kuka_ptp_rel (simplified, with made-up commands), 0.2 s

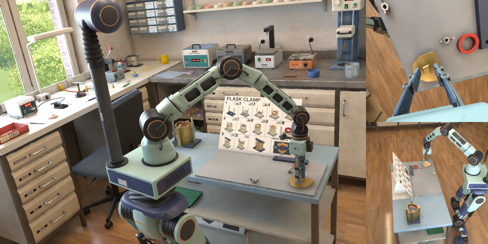R joints 36 57 -12 81 15 44 29, 445 -405 46, -1 0 -100, 99 12 -1, 42. Torso joints 413. Base. Camera -885 -972 893, 69 62 -36, 62 -77 -13

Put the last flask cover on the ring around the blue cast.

PTP_REL {A1 0.04, A2 0.35, A3 0.06, A4 -0.11, A5 0.05, A6 -0.23, A7 -0.03}
